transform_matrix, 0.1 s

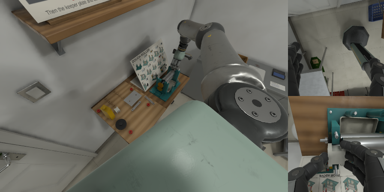R 519 -667 175, 0 7 -100, -34 94 7, 27, tips 0 -22 145, 23 17 147, 0 23 147, -23 21 146. L 294 468 578, 0 -2 -100, 0 -100 2, 126, tips 0 76 145, 23 -74 147, 0 -74 147, -23 -74 147. Base. Head -36 56. Camera 111 -43 766, 45 -32 -83, -59 -81 0
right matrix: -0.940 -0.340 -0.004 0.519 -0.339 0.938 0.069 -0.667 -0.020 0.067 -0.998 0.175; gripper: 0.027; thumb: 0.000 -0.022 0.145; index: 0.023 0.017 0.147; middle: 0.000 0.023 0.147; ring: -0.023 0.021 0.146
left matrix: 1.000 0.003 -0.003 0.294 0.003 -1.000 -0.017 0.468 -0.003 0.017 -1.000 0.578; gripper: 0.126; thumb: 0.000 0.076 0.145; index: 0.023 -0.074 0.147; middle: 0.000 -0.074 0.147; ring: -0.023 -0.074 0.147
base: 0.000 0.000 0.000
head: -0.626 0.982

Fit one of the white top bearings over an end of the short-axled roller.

right matrix: -0.940 -0.340 -0.004 0.519 -0.339 0.938 0.069 -0.667 -0.019 0.066 -0.998 0.170; gripper: 0.012; thumb: 0.000 -0.007 0.140; index: 0.023 0.015 0.146; middle: 0.000 0.010 0.143; ring: -0.023 0.012 0.144
left matrix: 1.000 0.003 -0.002 0.294 0.003 -1.000 -0.017 0.468 -0.002 0.017 -1.000 0.578
head: -0.623 0.981
